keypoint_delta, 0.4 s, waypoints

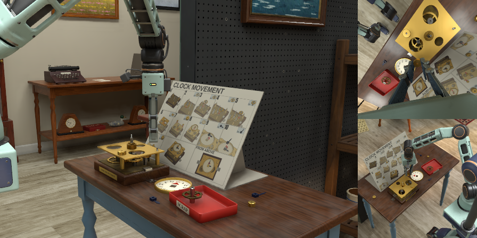R -74 259 1095, 0 100 1, -8 -1 100, 23. Base. Camera 395, 0 19 98, 100 -1 0

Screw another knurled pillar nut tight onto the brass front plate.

R510513524514499509490499494
